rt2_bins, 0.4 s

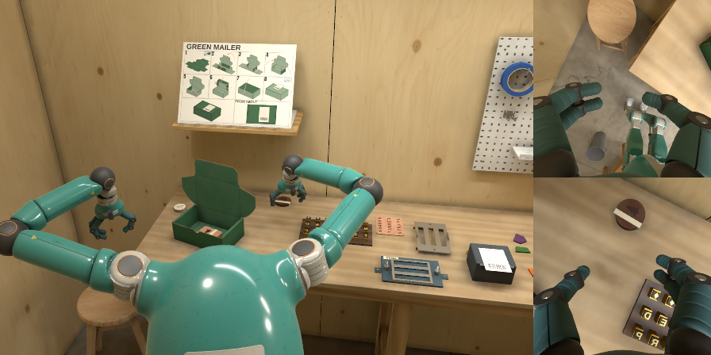R 652 -262 909, 46 3 -89, 18 -98 6, 92, tips 0 -55 146, 12 55 147, -12 54 147. L 436 340 961, 19 4 -98, 25 -97 1, 51, tips 0 35 132, 12 -33 132, -12 -33 132. Base. Camera -920 -23 1863, 88 -9 -47, -11 -99 -2

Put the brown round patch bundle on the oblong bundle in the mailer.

0 186 122 110 128 127 133 70 128 128 128 128 128 128 128 128 128 128 128 128 128 128 128 152 128 128 128 128 128 128 128 128 128 128 128 128
